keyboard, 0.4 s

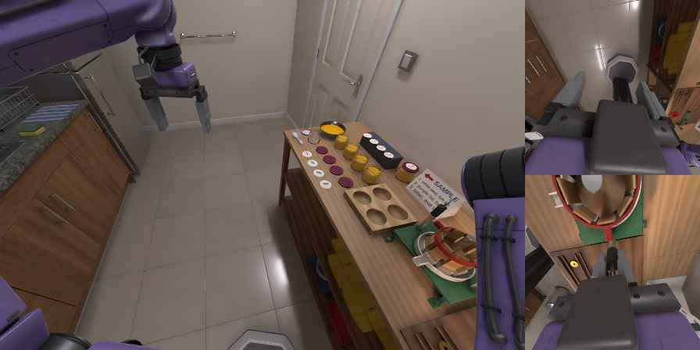R 637 524 157, 0 100 -1, 98 0 21, 21. L -178 226 385, 0 100 0, 99 0 -11, 94. Base. Camera 708, 0 71 70, 100 0 0

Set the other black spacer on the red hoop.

R> z13
